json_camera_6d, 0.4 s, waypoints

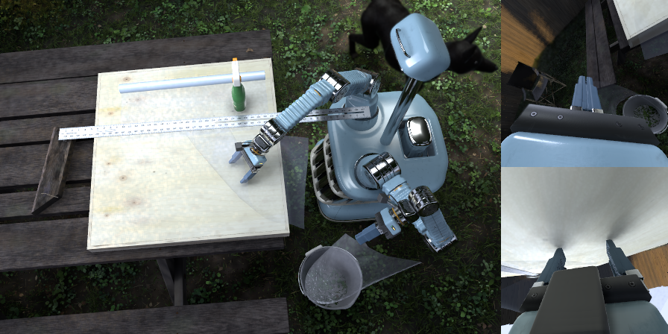R -43 12 1744, -53 59 61, 48 80 -36, 80. L 348 226 1491, -79 55 28, 10 -33 94, 1. Camera 2429, -5 -39 -92
{"right": {"position": [-0.043, 0.012, 1.744], "rotation": [0.699, -0.096, 0.709, 0.476, 0.802, -0.361], "gripper": 0.080}, "left": {"position": [0.348, 0.226, 1.491], "rotation": [-0.606, -0.768, -0.207, 0.097, -0.330, 0.939], "gripper": 0.001}}

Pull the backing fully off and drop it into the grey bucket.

{"right": {"position": [-0.043, 0.014, 1.748], "rotation": [0.702, -0.100, 0.705, 0.476, 0.803, -0.360], "gripper": 0.080}, "left": {"position": [0.378, 0.220, 1.533], "rotation": [-0.611, -0.768, -0.192, 0.157, -0.355, 0.921], "gripper": 0.004}}
